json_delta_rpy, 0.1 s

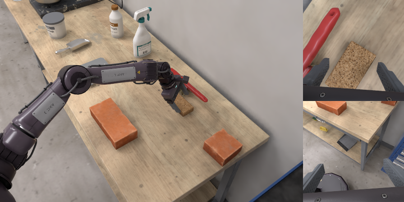R 366 -53 275, 7 74 -67, 100 -10 0, 110. L 547 734 55, 47 9 -88, -24 -94 -22, 89. Camera 591 -121 975, -14 66 -74, 98 20 -1

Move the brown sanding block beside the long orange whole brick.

{"left": {"position": {"x": 2.2, "y": 0.8, "z": -8.2}}}
